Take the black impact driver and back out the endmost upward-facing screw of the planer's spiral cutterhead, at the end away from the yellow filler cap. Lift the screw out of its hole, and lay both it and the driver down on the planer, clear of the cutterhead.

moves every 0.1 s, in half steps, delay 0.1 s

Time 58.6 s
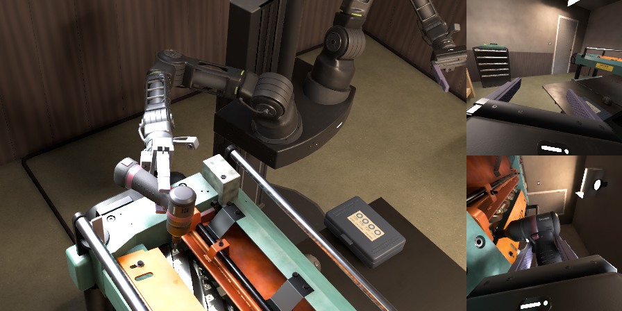C545 R480761472512496401512401506054e473782622 L702792632517514402402515485110e632722714

hold
R502508498505498505500
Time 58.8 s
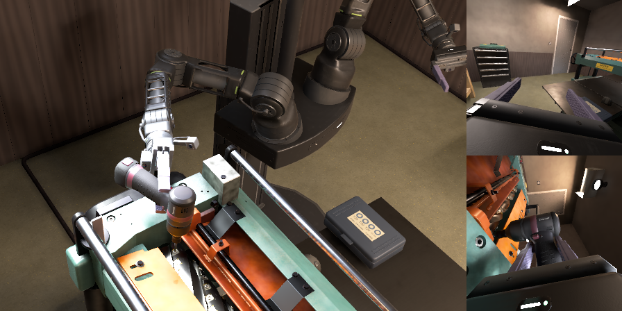C545 R480762472512496401512401506054e473781622 L702792632517514402402515485110e632722714

R500514498508500508500
R500522498511500512500
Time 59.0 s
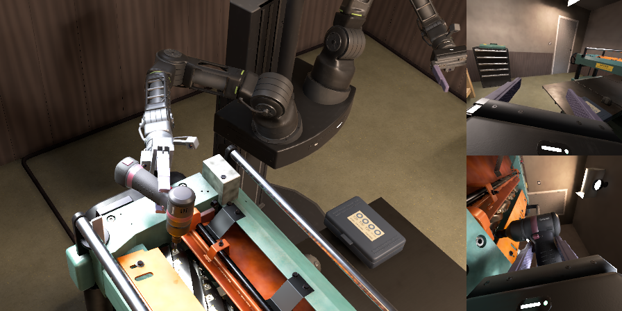C545 R480762472512496401513401505054e473782622 L702792632517514402402515485110e632722714

R498528498514500515500
hold
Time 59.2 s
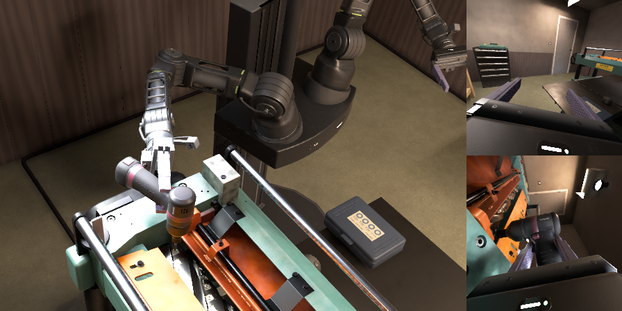C545 R480762472512496401514401505054e473781622 L702792633517514402402515485110e632722714

R495528495
hold
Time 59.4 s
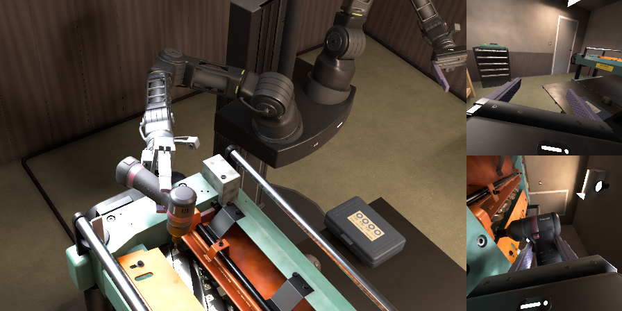C545 R480762472512496401515401505054e473782622 L702792633517514402402515485110e633722714

R497528495
hold
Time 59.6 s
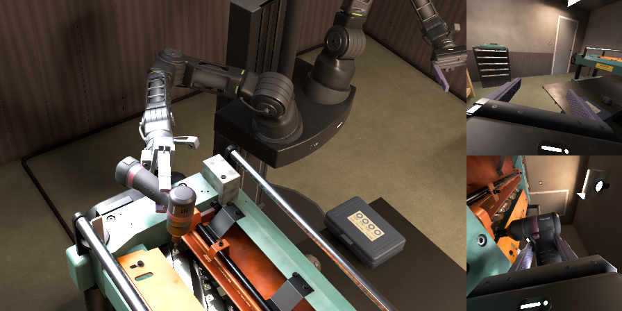C545 R480762472512497401515401505053e473782622 L702792633517513402402515485110e633722714

hold
hold
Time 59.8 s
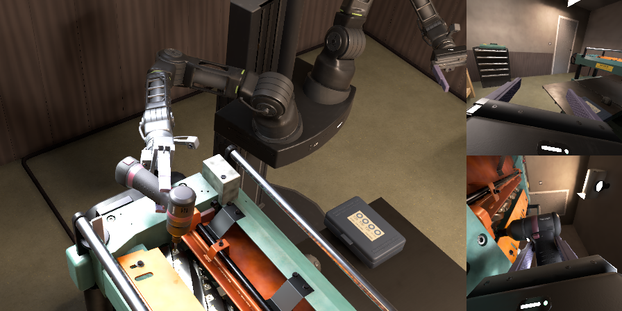C545 R480762473512497401515401505053e473782622 L702792633517514402402515485110e633722714

hold
hold
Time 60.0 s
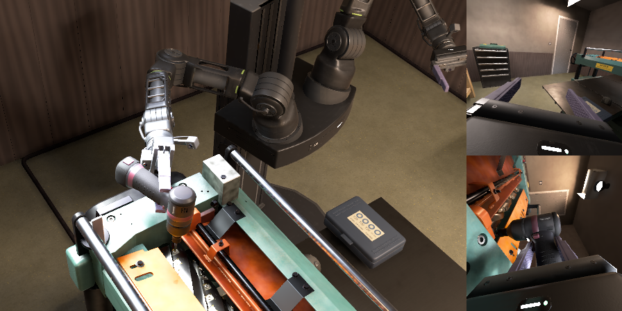C545 R480762473512497401515401505053e473781622 L702792633517514402402515485110e633722714

R497526495
R496526493512502510500
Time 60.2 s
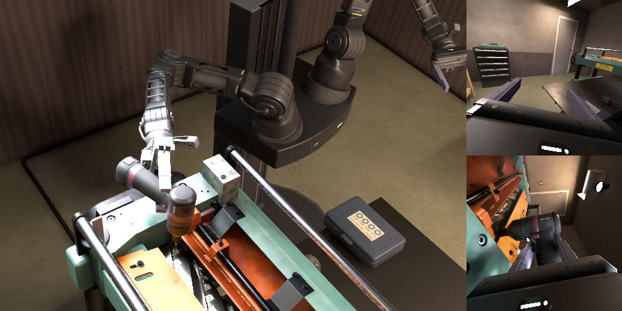C545 R480762473513497401515401505053e473782622 L702792633517514402402515485110e632722714

hold
hold
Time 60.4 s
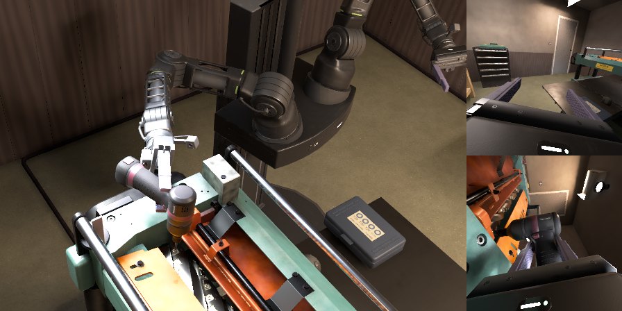C545 R480761473513497401515401505053e473782622 L702792633517514402402515485110e632722714

hold
hold
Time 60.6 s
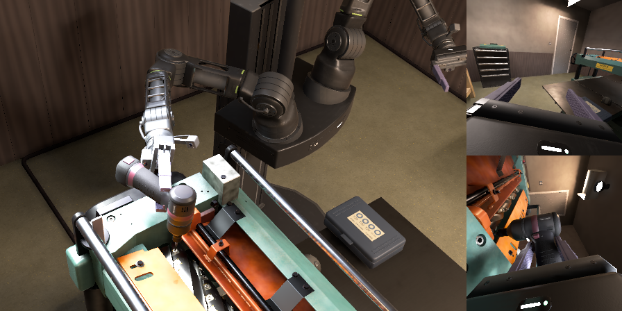C545 R480761473512497401515401505053e473782622 L702792633517513402402515485110e632722714

hold
R496532493
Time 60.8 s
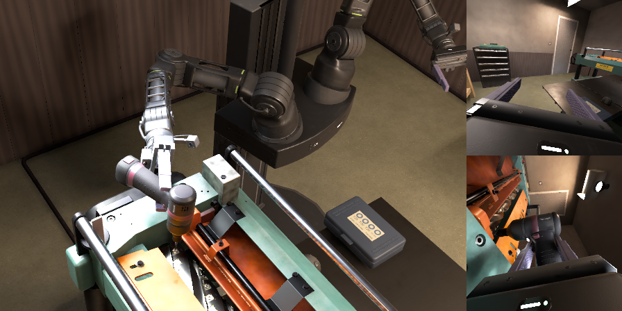C545 R480761473512497401515401505053e473782622 L702792633517513402402515485110e632722714

hold
hold
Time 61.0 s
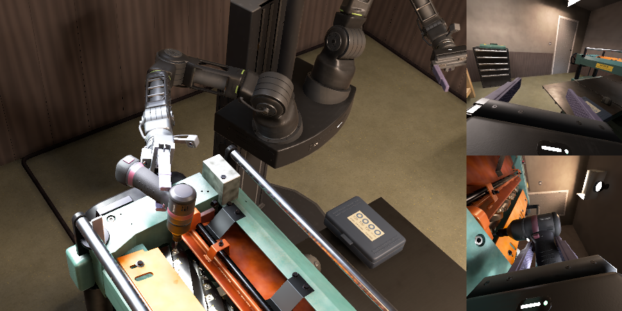C545 R480761473512497401515401505053e473782622 L702792633517513402402515485110e632722714

R498532492515502511500
R498528492517502513500
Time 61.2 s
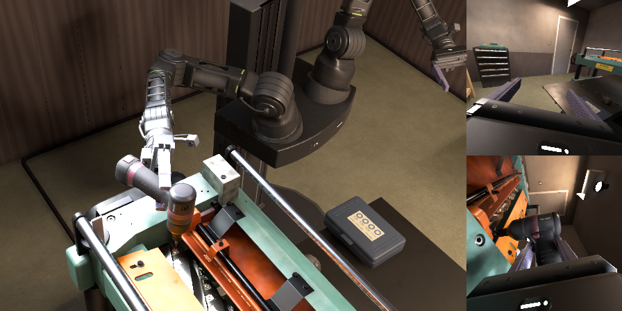C545 R480760473512497401515401505053e473782622 L702792633517513402402515485110e632722714

hold
hold
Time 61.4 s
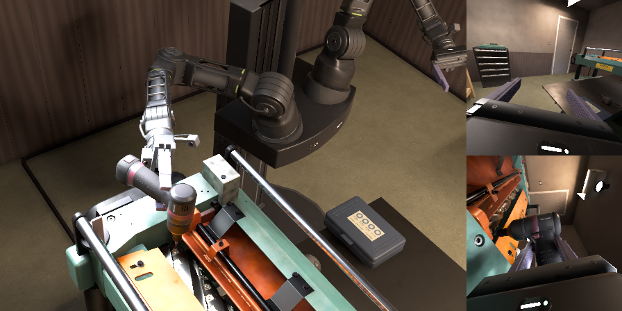C545 R480760473512498401516401504053e474780622 L702792633517514402402515485110e632723714

R497528495
hold
